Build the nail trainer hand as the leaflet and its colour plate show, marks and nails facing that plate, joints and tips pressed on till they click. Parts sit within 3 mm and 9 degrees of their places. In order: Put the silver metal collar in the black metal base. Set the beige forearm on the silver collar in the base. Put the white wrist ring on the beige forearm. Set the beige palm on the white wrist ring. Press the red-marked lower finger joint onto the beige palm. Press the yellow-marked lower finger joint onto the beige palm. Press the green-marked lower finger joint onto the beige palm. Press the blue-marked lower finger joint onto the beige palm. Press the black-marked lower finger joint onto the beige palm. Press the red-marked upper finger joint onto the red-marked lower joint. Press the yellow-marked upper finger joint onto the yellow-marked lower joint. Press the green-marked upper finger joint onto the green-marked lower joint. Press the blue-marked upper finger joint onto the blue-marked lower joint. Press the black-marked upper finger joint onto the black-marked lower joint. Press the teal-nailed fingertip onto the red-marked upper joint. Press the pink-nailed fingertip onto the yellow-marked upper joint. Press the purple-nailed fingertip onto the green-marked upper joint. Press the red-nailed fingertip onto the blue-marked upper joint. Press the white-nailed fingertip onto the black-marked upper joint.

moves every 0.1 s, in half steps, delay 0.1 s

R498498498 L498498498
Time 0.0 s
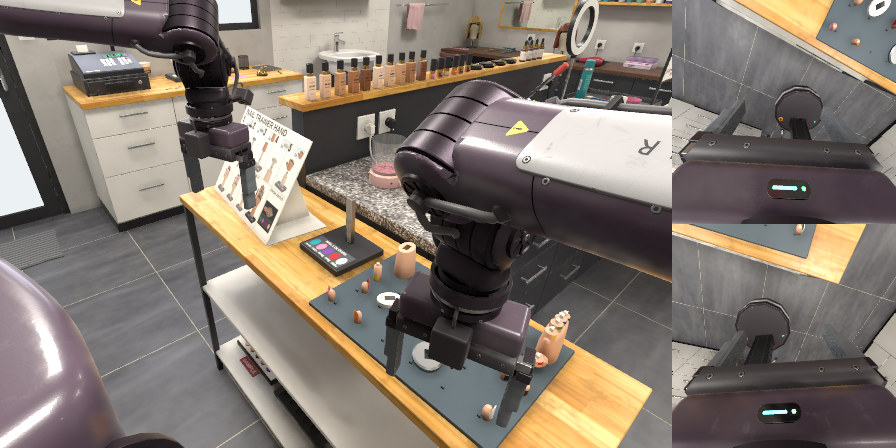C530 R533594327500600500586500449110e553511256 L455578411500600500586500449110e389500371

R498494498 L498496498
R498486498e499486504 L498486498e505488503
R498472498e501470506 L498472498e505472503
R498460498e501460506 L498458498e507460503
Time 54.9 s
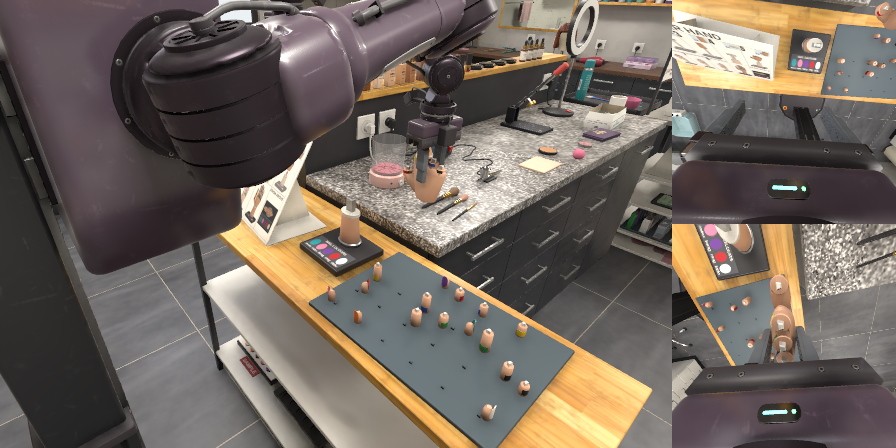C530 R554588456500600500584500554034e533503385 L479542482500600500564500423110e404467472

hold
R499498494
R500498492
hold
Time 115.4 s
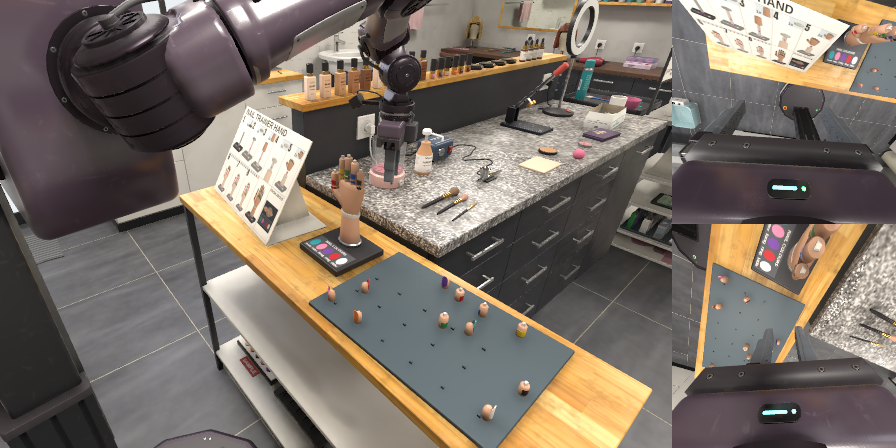C530 R538590454500600500520500598030e523496383 L443542501500600500570500429110e369467485

R570568436500430500500e532556467
R568568437500432500500e528564470
R567570437500434500500e522560471
R567570439502434500500e516558478
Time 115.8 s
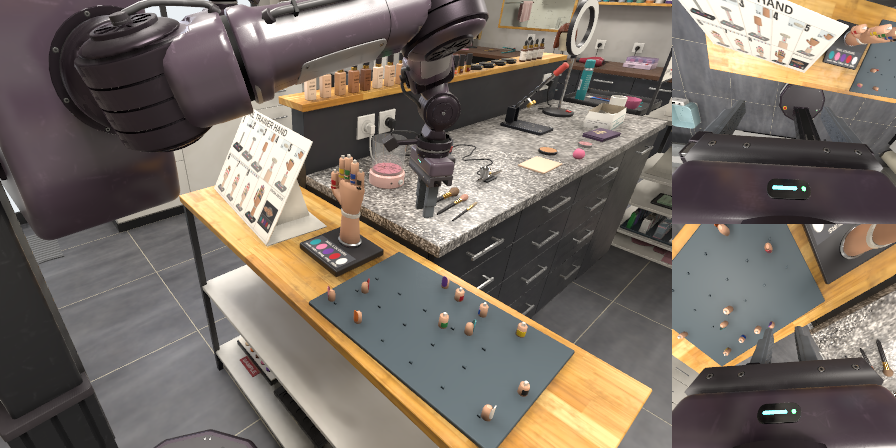C530 R554605440499600500469500595030e530508375 L443542501500600500570500429110e368467485

R567568441502436498500e511556483
R560566445500440498500e507550494
R546562458500454500500e499550506
R529558472500470500500e494548511
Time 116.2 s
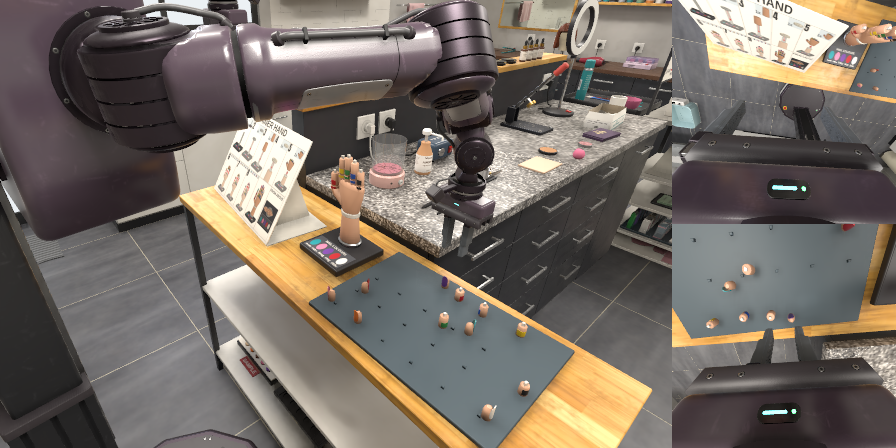C530 R569621428500600500430500571030e532519372 L443542501500600500570500429110e369467485

R513546485500484498500
R503532495502494498500
R498516498
hold
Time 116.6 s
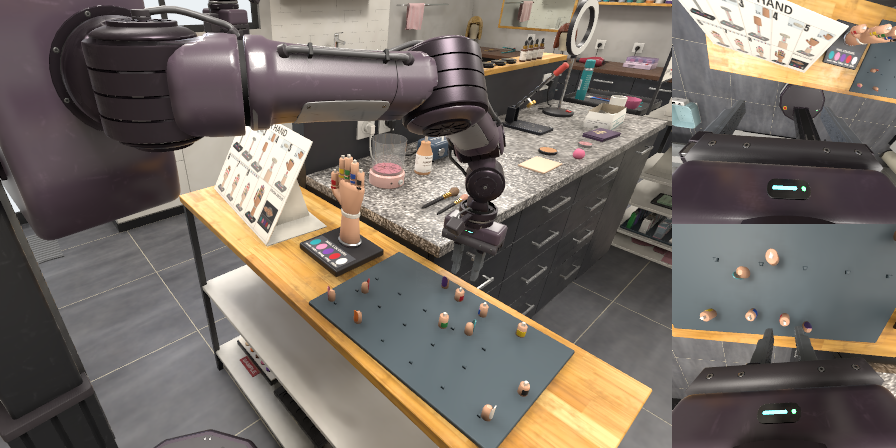C530 R572631425500600500422500563030e531524373 L443542501500600500570500429110e369467485

R496498499500500500500
hold
R497502496
R497520496500504500500
R496540499500506500500
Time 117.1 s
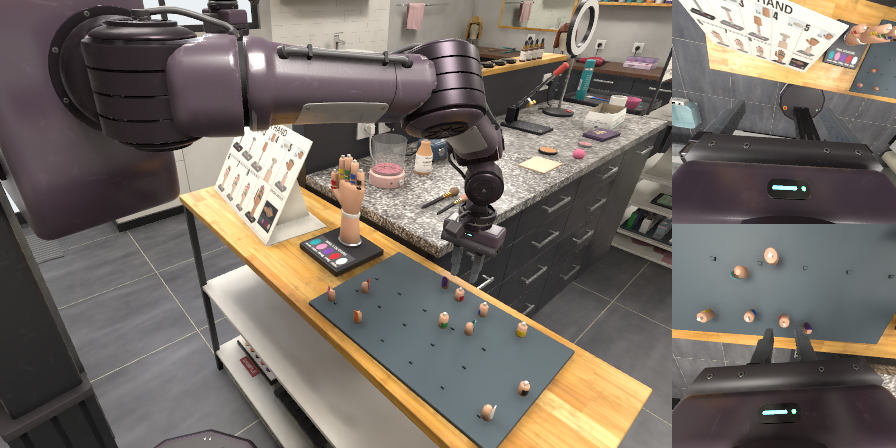C530 R572632425500600500423500563030e531526374 L443542501500600500570500429110e369467485

R498546498
R498544498
R498534498
R496524499
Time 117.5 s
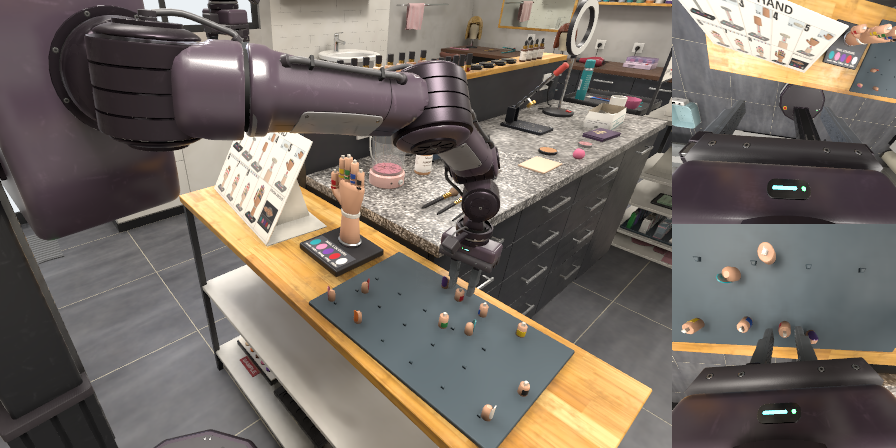C530 R572642425500600500424500565030e529532377 L443542501500600500570500429110e369467485

R497510496
hold
hold
hold
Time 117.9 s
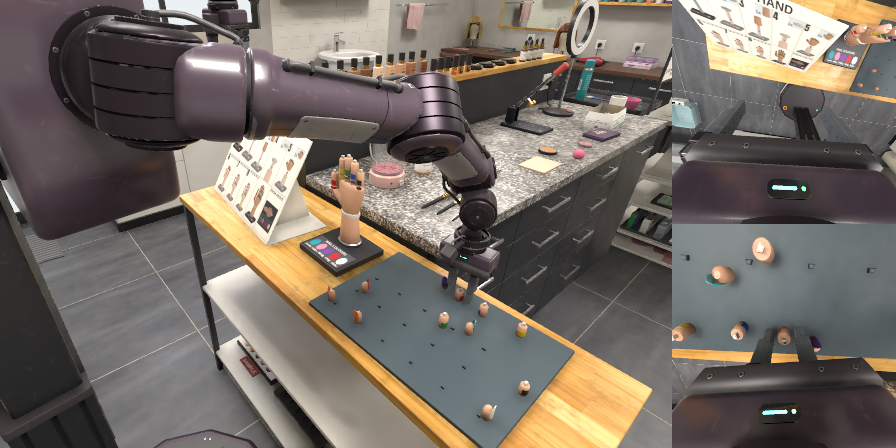C530 R571644425500600500424500565030e528534378 L443542501500600500570500429110e369467485

hold
R496496501
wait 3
R497498496500500500470
hold
hold
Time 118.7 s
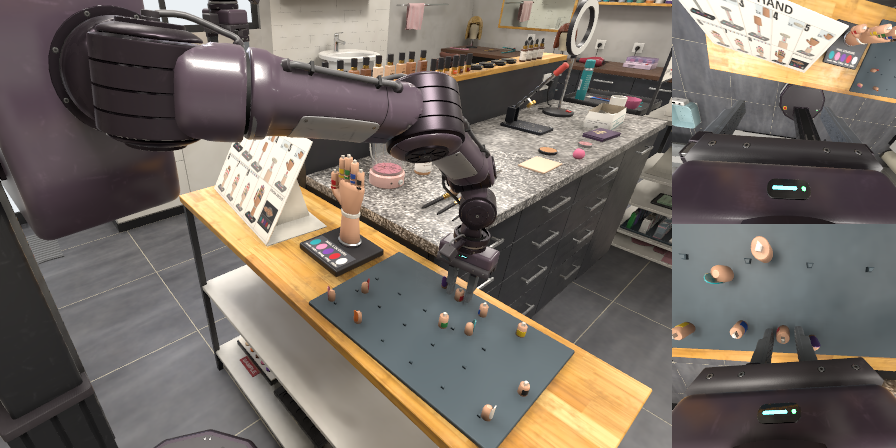C530 R571644426500600500424500565030e528533378 L443542501500600500570500429110e369467485

hold
hold
hold
R498480498
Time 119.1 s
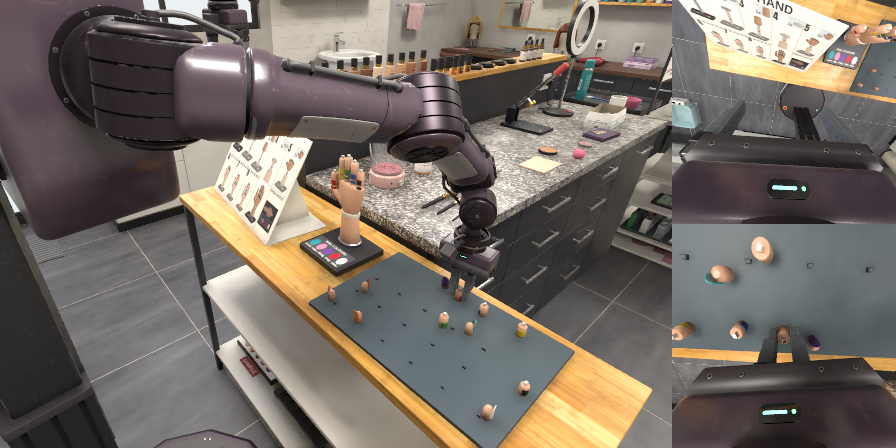C530 R571644426500600500424500565017e528533378 L443542501500600500570500429110e369467485

R498446498
R494414499500502500500
R490390502500506500500
R475386517500516500500
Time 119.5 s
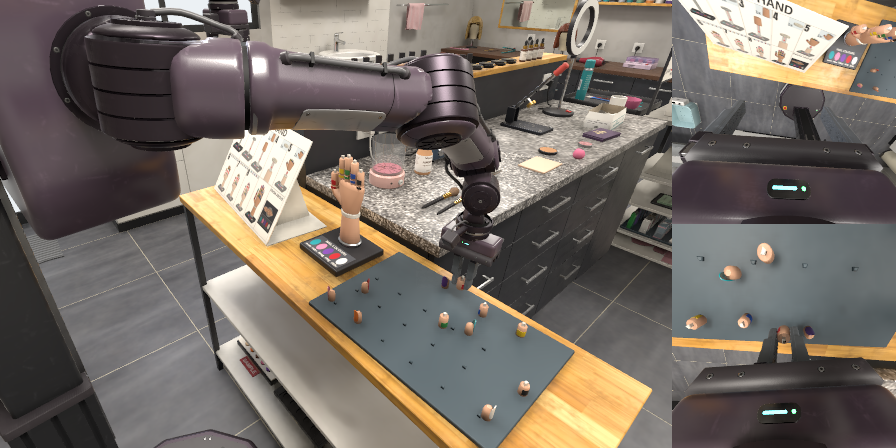C530 R571631426500600500425500566017e532522371 L443542501500600500570500429110e369467485

R453398538498532500500
R435414559498546500500
R423428569498554500500
R419434574500558502500e483468546
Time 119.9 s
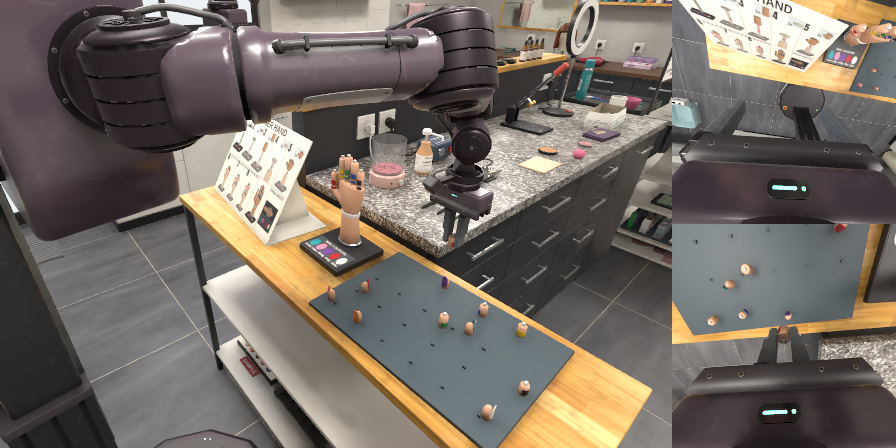C530 R561609436501600500446500584017e531514373 L443542501500600500570500429110e369467485

R419436572500558502500e475452556
R419434570500558500500e468452564
R419434570500558500500e461450565
R421434572500558500500e453450567
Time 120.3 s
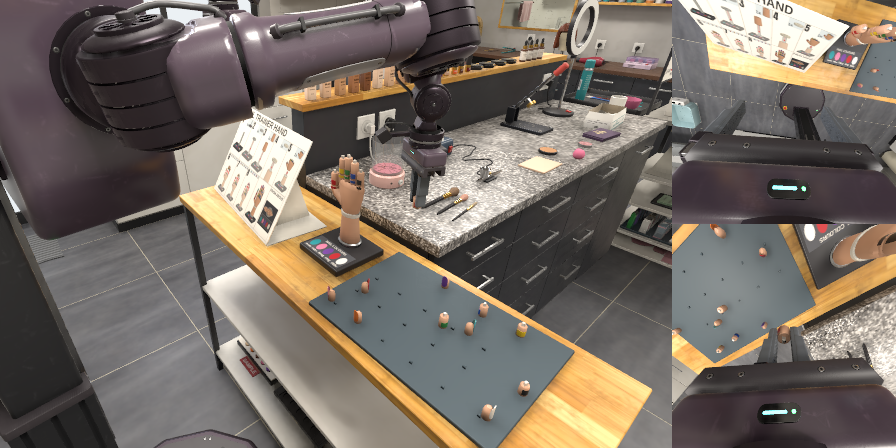C530 R543595453500600500487500599017e525503384 L443542501500600500570500429110e369467485

R421434572500558500500e447456568
R419438572500560500500e439464572
R419442572500562500500e431470572
R417454574500562500500e423480573
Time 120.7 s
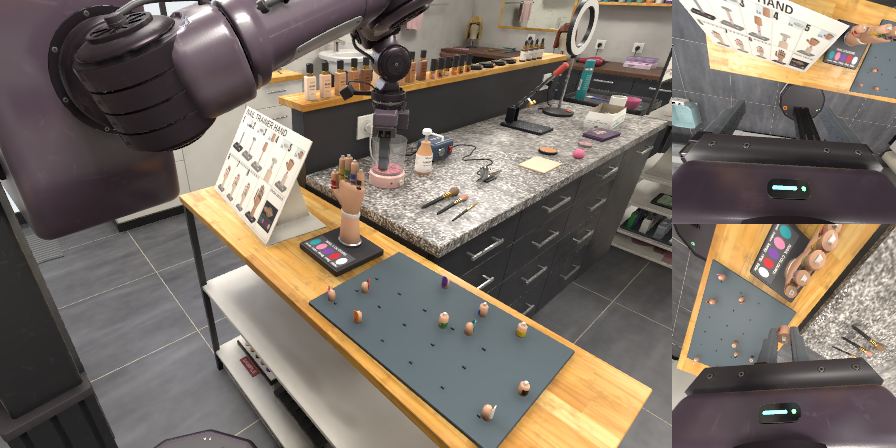C530 R526581469500600500531500595017e513494398 L442542501500600500570500429110e369467485

R414470575500562502500e416494577
R419488570500558500500e417516572
R433502559502550500500e429530562
R453514540502536500500e446530544
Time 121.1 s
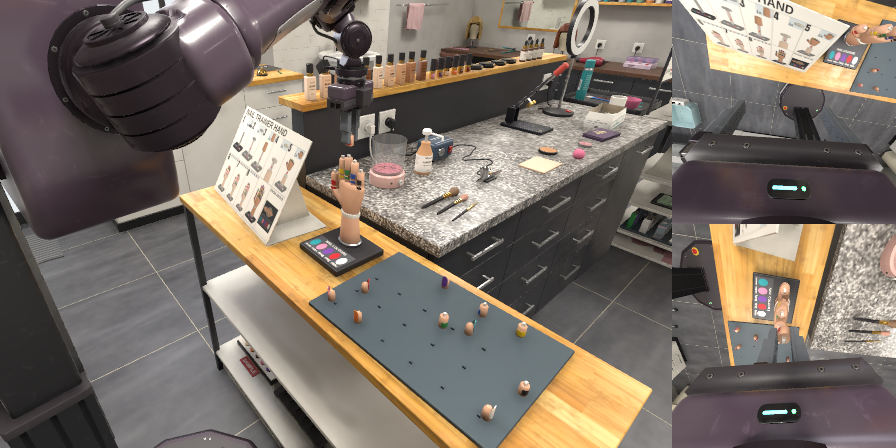C530 R508576486500600499570500572017e496495413 L442542501500600500570500429110e369467485

R477524517502520500500e469524527
R492522502e488518513
R499512494e494514509
R501502494e495506505
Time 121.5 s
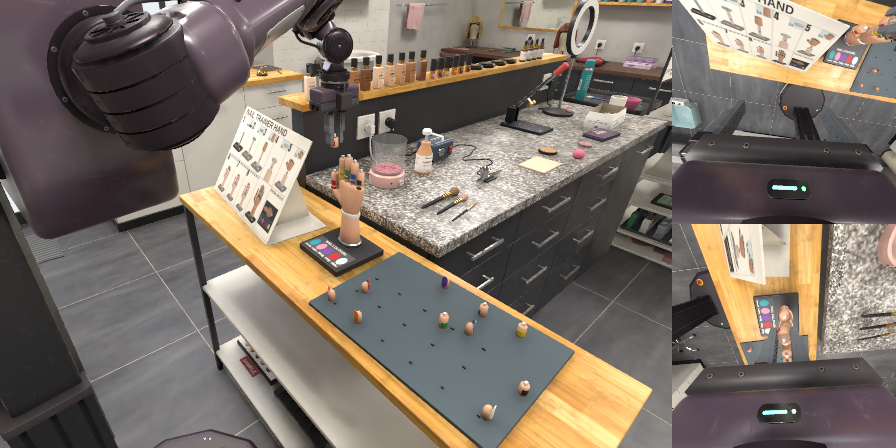C530 R503581491500600500579500562017e493498416 L442542501500600500570500429110e369467485

hold
R499498496500500500500
hold
hold
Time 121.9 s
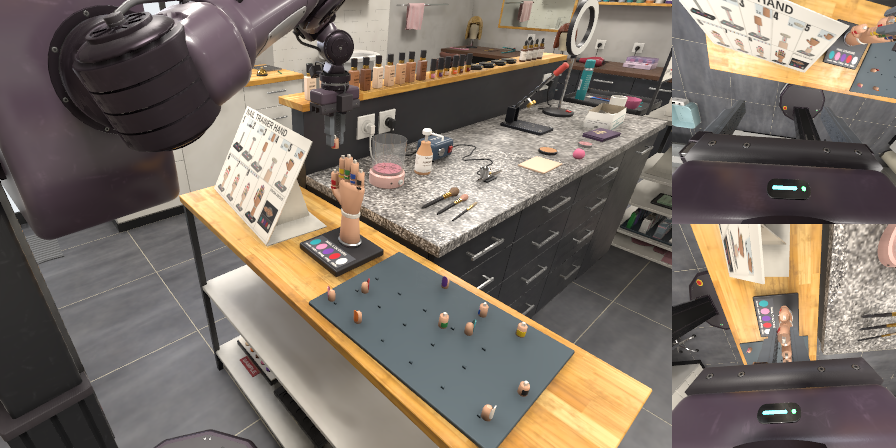C530 R503581491500600500579500562017e493498416 L442542501500600500570500429110e369467485

R501522494500496500500
R501544494500494500500
R499550496
R499542496
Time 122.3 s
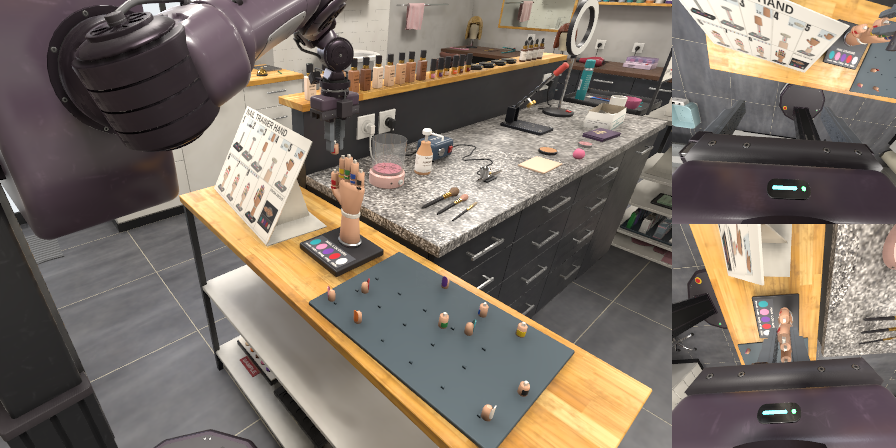C530 R503587491500600500577500564017e493502417 L442542501500600500570500429110e369467485

R499532494
R499522494
R499510494
hold
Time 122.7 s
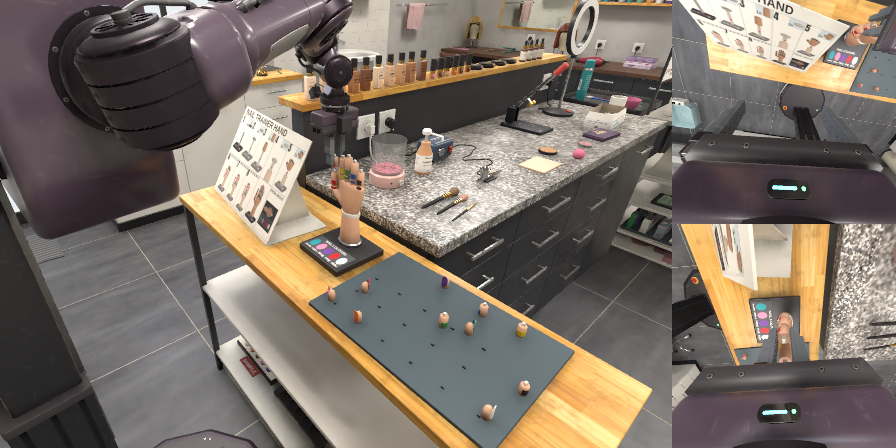C530 R503594491500600500577500564017e494505417 L442542501500600500570500429110e369467485

hold
hold
R501500494500498500500
R500500492
R500500492
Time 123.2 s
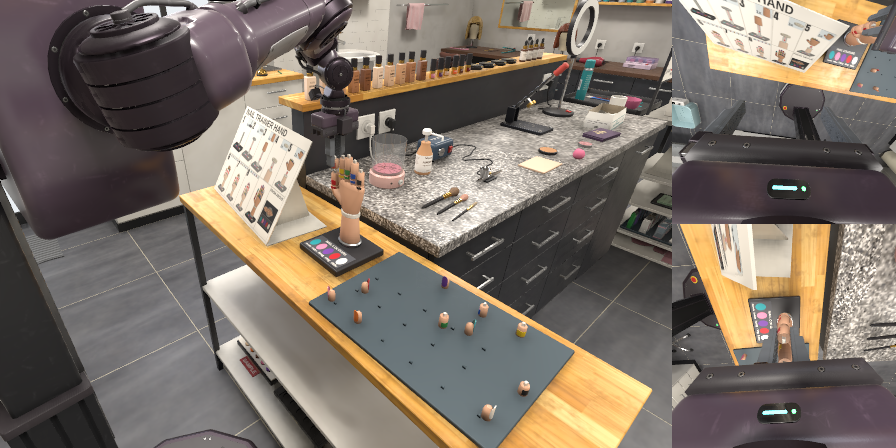C530 R503594491500600500576500565017e494505417 L442542501500600500570500429110e369467485

hold
hold
R501500494
R499502494
R499508496
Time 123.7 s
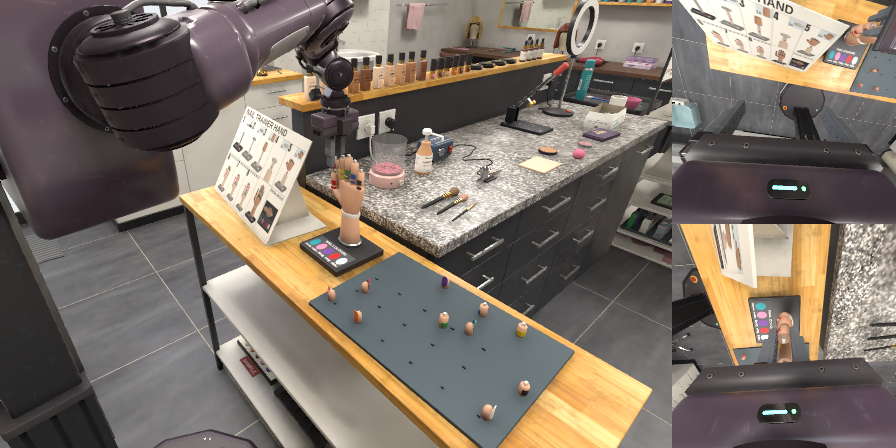C530 R503594491500600500576500565017e494505417 L442542501500600500570500429110e369467485

R497510496
R499506494
R499504494
hold
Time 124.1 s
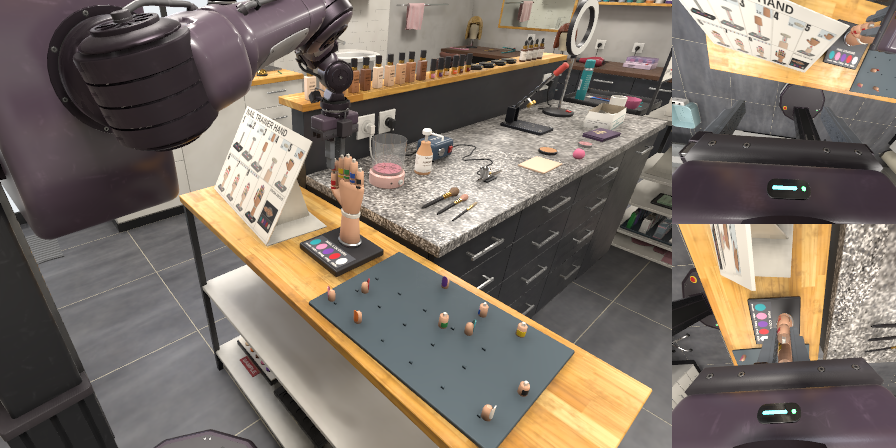C530 R503595491500600500576500565017e494506417 L442542501500600500570500429110e369467485

hold
R499508494498500498500
R499512496495500497500
R497516495
R499520494
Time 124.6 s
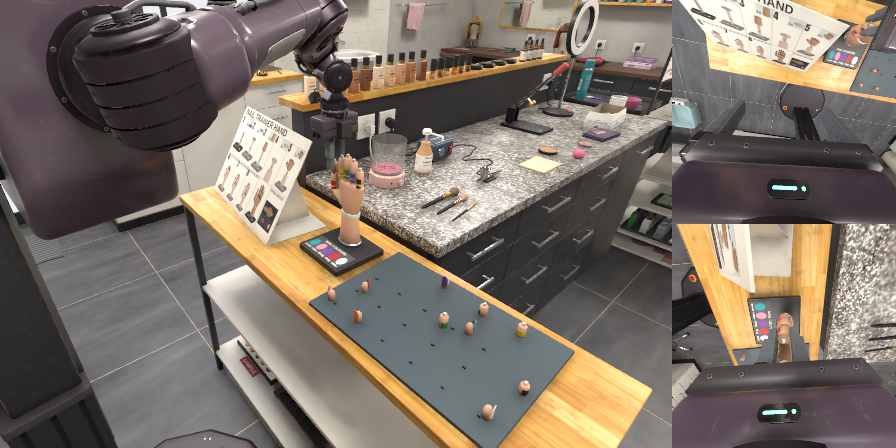C530 R503596491502600498576500565017e491508419 L442542501500600500570500429110e369467485

R499518494
hold
hold
hold
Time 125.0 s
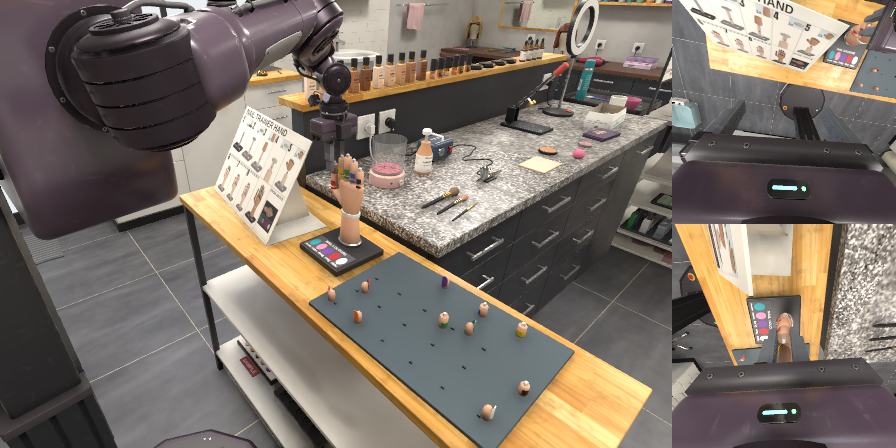C530 R503597491502600498576500564017e491508419 L442542501500600500570500429110e369467485

R500504492502500502512
R502496491505500503500
R502496491503500504500
hold
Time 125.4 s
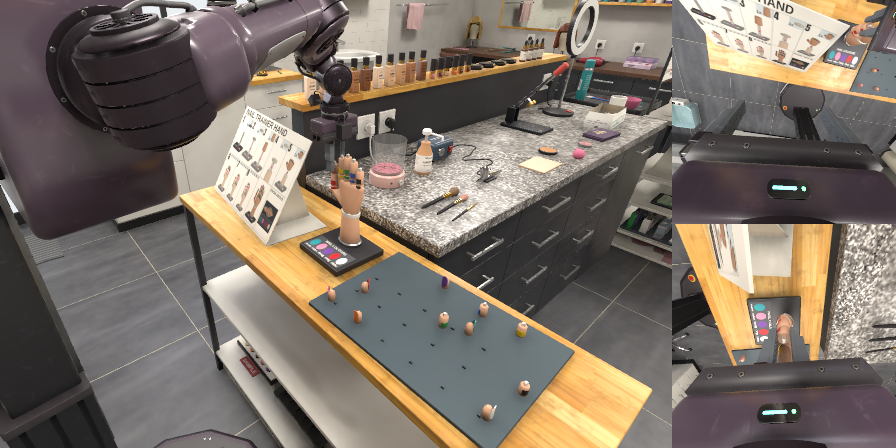C530 R504597491501600500576500565025e494507417 L442543502500600500570500429110e369467485

hold
R497490495
R499464494
R506436489500498500500
